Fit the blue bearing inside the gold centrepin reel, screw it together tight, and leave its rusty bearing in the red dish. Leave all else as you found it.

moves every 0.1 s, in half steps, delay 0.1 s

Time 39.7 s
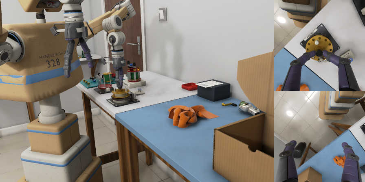C517 R447542447500600500530500595126t500426646i500574647e396466423 L471586548500600500507500600015t500516645i500484646e480494595

L498496500498390500500
L498496500500404500500
L498496500500428500500
L498496500500452500500
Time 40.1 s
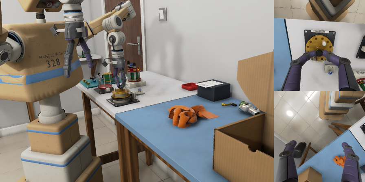C517 R447542448500600500530500595126t500426646i500574647e396466423 L471586548500600500439500579015t500516645i500484646e481495596

L498496500500476500500
hold
hold
L498496500500502500500t500483493i500524489
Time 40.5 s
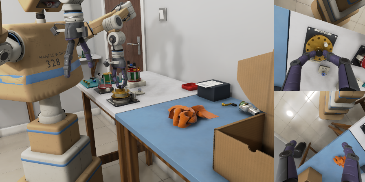C517 R448542448500600500530500595126t500426646i500574647e397466423 L471586548500600500427500569015t500516645i500484646e481496596

L498494500500504500500t500494498i500509497
L498492500500508500500t500501500i500499500
L498490500498516500500t500503500i500497500
L498488500498536500500e494488501
